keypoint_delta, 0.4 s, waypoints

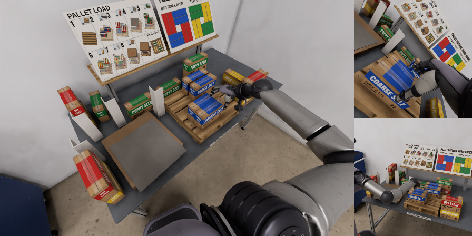R 192 482 465, -17 98 14, -63 -21 75, 78, tips 13 -5 105, 18 85 105, 3 85 105, -10 83 102. Base. Head -23 53. Camera 729, 0 80 60, 100 0 0

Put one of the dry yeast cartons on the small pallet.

R366477426527496519483507452t500501500i500498500m501499500r500500500 B500500500
